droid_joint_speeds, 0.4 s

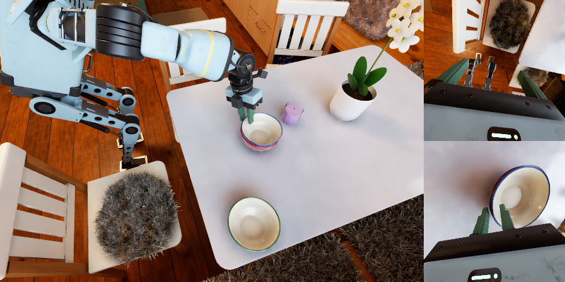R joints -27 125 28 79 100 -55 -13, 573 -558 811, 15 -24 -96, 48 -83 28, 24. L joints 149 1 -86 84 -64 97 -95, 426 -71 1056, 0 0 -100, 0 -100 0, 110. Torso joints 332. Camera 304 -981 1391, 18 53 -83, 95 -32 0

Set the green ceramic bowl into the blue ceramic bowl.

[0.42, -0.23, -0.10, 0.18, -0.08, -0.24, -0.11, 0.60, 0.00, 0.00, 0.00, 0.00, 0.00, 0.00, 0.00, 0.00, 0.000]
